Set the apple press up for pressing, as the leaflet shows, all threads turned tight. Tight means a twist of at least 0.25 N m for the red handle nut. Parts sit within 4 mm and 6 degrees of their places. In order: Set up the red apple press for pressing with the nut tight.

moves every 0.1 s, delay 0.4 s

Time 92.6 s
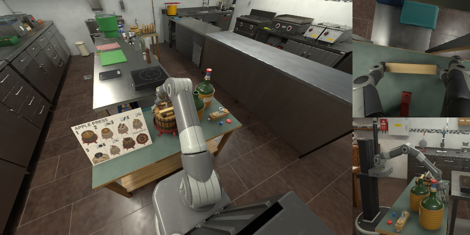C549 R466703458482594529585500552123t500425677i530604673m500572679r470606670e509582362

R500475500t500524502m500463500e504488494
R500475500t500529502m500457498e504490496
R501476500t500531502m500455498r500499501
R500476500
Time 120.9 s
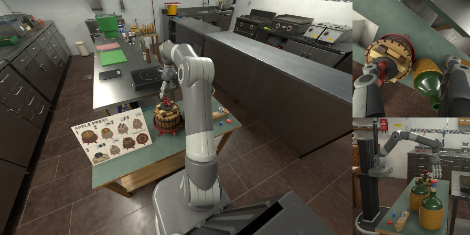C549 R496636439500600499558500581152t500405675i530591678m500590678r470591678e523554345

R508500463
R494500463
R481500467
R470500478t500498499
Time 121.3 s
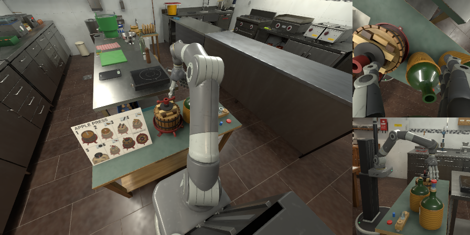C549 R511636434500600500558500581152t500408676i530591678m500590678r470591678e530547337

R463500490t500497499
R463500505
R466501517
R477501528
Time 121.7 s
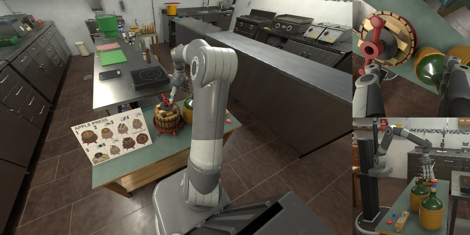C549 R508636421500600501558499581152t500410677i530591678m500590678r470591678e529540327

R488501536t500499500
R503501537
R517501534t500501500e506521525
R529500524t500503501
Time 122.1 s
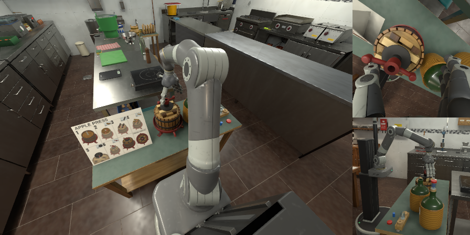C549 R491636423500600500558500582152t500407676i530591678m500590678r470591678e522545334

R537501514
R537501499t500503501
R534500485
R526499473t500502501
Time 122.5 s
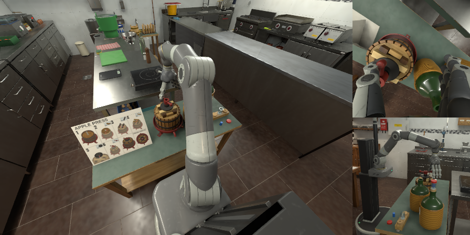C549 R493637436500600499558500581152t500405675i530591678m500590678r470591678e522553344

R515499465
R499500463
R486500465t500499500
R474500473t500498499
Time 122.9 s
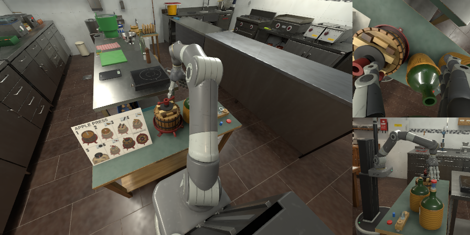C549 R508637437500600500558500581152t500408676i530591678m500590678r470591678e528551342

R466500484t500497499
R463501499
R464501512t500497499
R472501524t500498499
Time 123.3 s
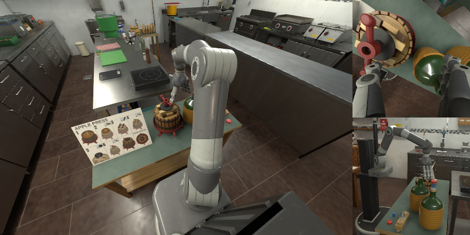C549 R508637420500600501558499581152t500410677i530591678m500590678r470591678e528540327

R483501533e494523530
R498501537
R511501536t500501500
R522501529
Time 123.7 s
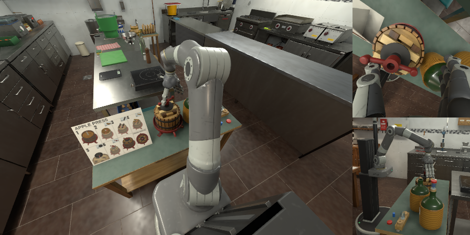C549 R493637421500600500558500582152t500406676i530591678m500590678r470591678e523544333

R532501519t500502501
R538500505
R538500491t500503501
R529499478
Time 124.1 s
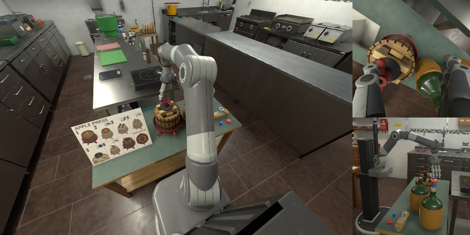C549 R493638436500600499558500581152t500405675i530591678m500590678r470591678e523554345

R520500468
R506500464
R493500463
R479500469
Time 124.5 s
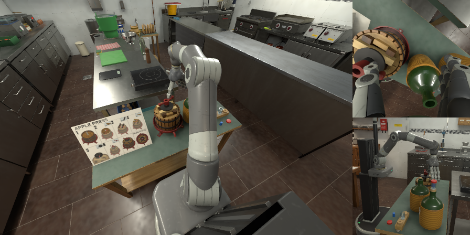C549 R508638437500600500558500581152t500408676i530591678m500590678r470591678e529550340

R469500478t500498499
R466500490t500497499
R469501501e493505508
R476501508t500497499
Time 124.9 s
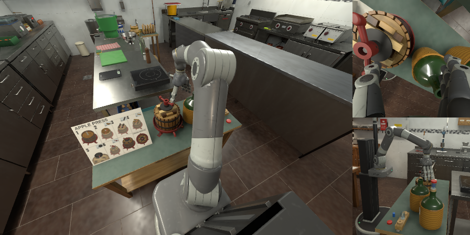C549 R509638422500600501558499581152t500410677i530591678m500590678r470591678e529540328

R483501510
R488500509
R491500508
R494499507
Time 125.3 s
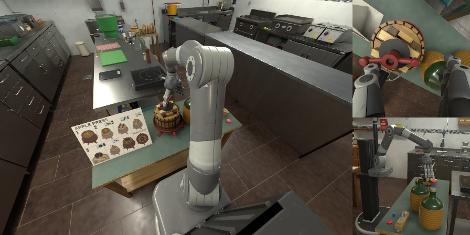C549 R496639419500600500558500581152t500407676i530591678m500590678r470591678e526542330

Rt500501501
Rt500502501
Rt500504502
R497500502
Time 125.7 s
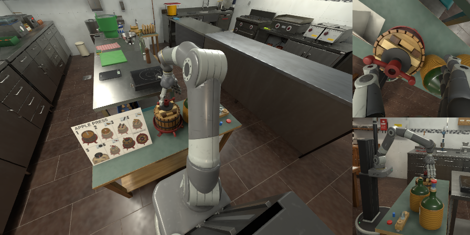C549 R492639422501600500556500583152t500405675i530591678m500590678r470591678e524544333

R501499498t500505502
R506498493
R507493493t500504502
R505485497t500501501
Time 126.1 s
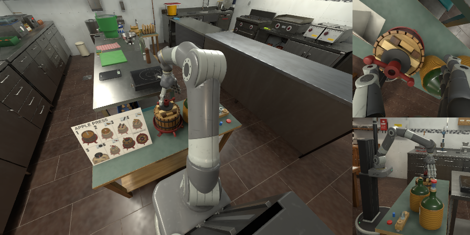C549 R492639422500600500555500583152t500405675i530591678m500590678r470591678e524544333

R502475498t500499500
R501465498t500499499
R502457494t500499499
R503455488
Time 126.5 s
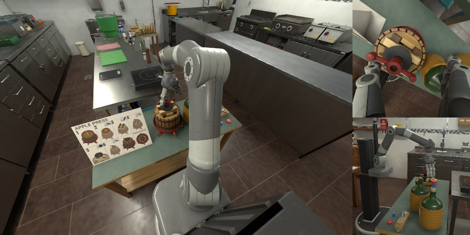C549 R494635419500600500558500582152t500409677i530591678m500590678r470591678e525541329

R504458481
R506463475
R507471470
R508480467
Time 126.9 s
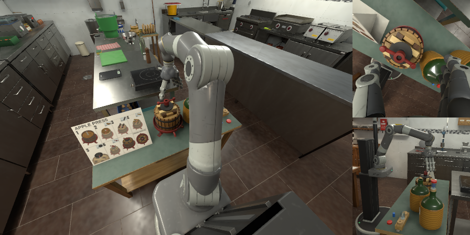C549 R495618416500600500558500581152t500408676i530591678m500590678r470591678e525537322

R507488470
R505494478
R503499488
hold
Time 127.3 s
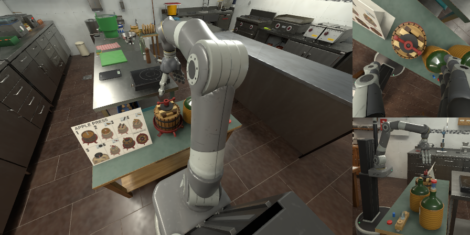C549 R498605404500600501558499581152t500407676i530591678m500590678r470591678e526531309

hold
R500500500
hold
hold
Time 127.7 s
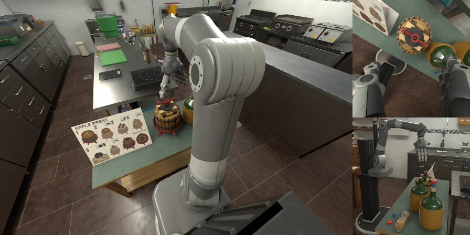C549 R499603397500600501558500581152t500407676i530591678m500590678r470591678e526529302

hold
hold
hold
hold
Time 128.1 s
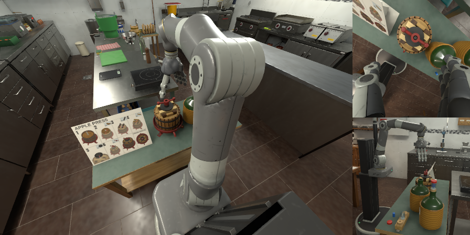C549 R499603397500600500558500581152t500407676i530591678m500590678r470591678e526529302

hold
hold
hold
hold
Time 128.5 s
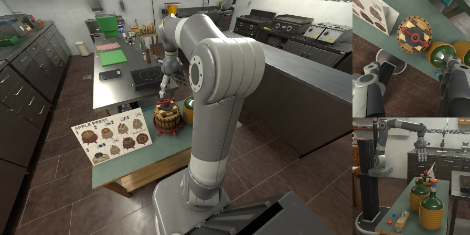C549 R499603397500600500558500581152t500407676i530591678m500590678r470591678e526529302

done
